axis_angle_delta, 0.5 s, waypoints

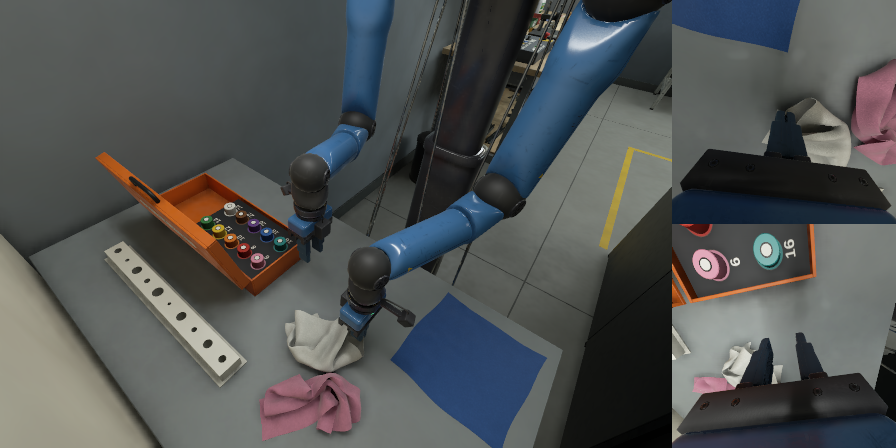R 394 -107 118, 0 0 -100, -100 0 0, 34. L 449 85 38, 0 0 -100, 100 0 0, 2. Base. Camera 772 252 701, -58 -44 -69, -63 77 4

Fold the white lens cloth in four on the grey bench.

right position: 0.0 0.0 0.0
left position: -3.8 3.1 0.6; rotation: 0.76 0.60 0.25 0.1; gripper: 0.1
base: 0.0 0.0 0.0
